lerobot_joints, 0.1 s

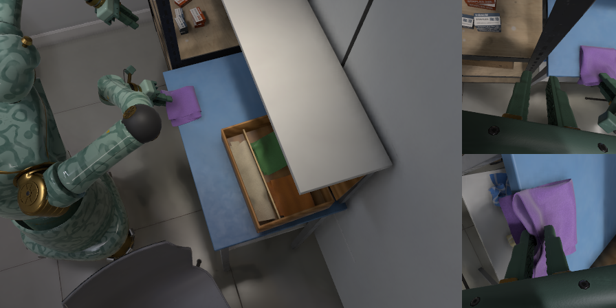R joints 134 2 -118 118 -149 95 10, 542 -1 31, 70 -7 -71, 71 -8 70, 14. L joints 140 62 -93 127 -115 87 24, 546 208 202, 55 -24 -80, -34 -94 5, 19. Torso joints 128. Base. Camera 437 -703 1144, 18 35 -92, 89 -45 0
{"right_j1.pos": 134.2, "right_j2.pos": 1.8, "right_j3.pos": -118.5, "right_j4.pos": 117.6, "right_j5.pos": -149.0, "right_j6.pos": 95.1, "right_j7.pos": 10.5, "right_grip.pos": 13, "left_j1.pos": 139.5, "left_j2.pos": 62.4, "left_j3.pos": -92.7, "left_j4.pos": 126.7, "left_j5.pos": -115.4, "left_j6.pos": 86.7, "left_j7.pos": 23.7, "left_grip.pos": 17, "t1.pos": 128.3, "forward.pos": 0.0, "left.pos": 0.0, "turn_left.pos": 0.0}

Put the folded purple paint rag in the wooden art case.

{"right_j1.pos": 135.0, "right_j2.pos": 0.9, "right_j3.pos": -117.7, "right_j4.pos": 119.7, "right_j5.pos": -148.8, "right_j6.pos": 96.9, "right_j7.pos": 11.8, "right_grip.pos": 16, "left_j1.pos": 139.5, "left_j2.pos": 62.4, "left_j3.pos": -92.7, "left_j4.pos": 126.7, "left_j5.pos": -115.4, "left_j6.pos": 86.7, "left_j7.pos": 23.7, "left_grip.pos": 17, "t1.pos": 128.4, "forward.pos": -0.2, "left.pos": 0.0, "turn_left.pos": 0.0}
